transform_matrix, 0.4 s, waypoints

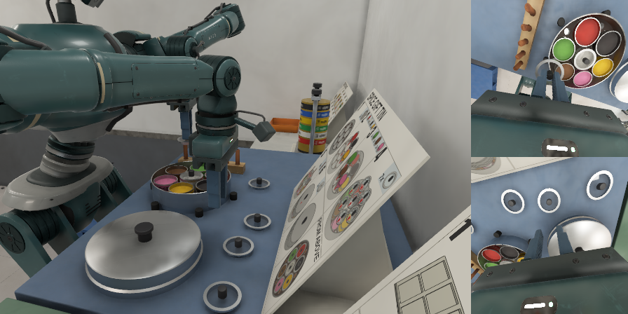R 430 -168 101, -1 0 -100, 1 -100 0, 27. L 264 87 129, 0 1 -100, 16 -99 -1, 13. Base. Camera 587 -636 365, -24 90 -36, 97 26 0
right matrix: 1.000 0.011 -0.010 0.430 0.011 -1.000 0.002 -0.168 -0.010 -0.002 -1.000 0.101; gripper: 0.027
left matrix: 0.986 0.165 0.003 0.264 0.165 -0.986 0.008 0.087 0.005 -0.007 -1.000 0.129; gripper: 0.013
base: 0.000 0.000 0.000

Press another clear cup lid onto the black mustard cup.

right matrix: 1.000 0.000 0.000 0.466 0.000 -1.000 0.000 -0.262 0.000 0.000 -1.000 0.101
left matrix: 0.985 0.174 0.008 0.253 0.174 -0.985 -0.007 0.035 0.007 0.008 -1.000 0.093; gripper: 0.000
